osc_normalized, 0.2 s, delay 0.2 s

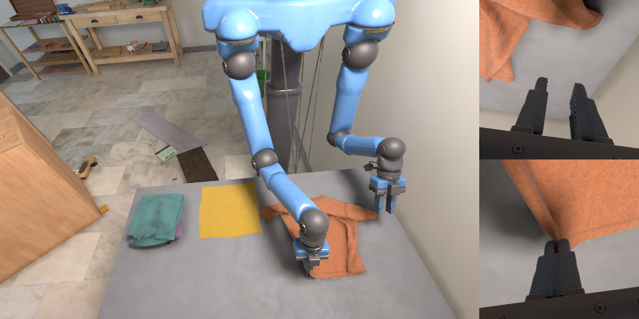R 638 -51 861, 17 5 -98, 6 100 6, 3. L 498 246 915, 50 -1 -86, 1 100 0, 28. Base. Camera 866 -244 1643, -68 0 -73, 7 100 -6

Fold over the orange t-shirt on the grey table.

[0.000, 0.085, -0.015, -0.171, -0.050, -0.038, 0.88, 0.000, 0.000, 0.000, 0.000, 0.000, 0.000, 0.39, 0.000, 0.000, 0.000]
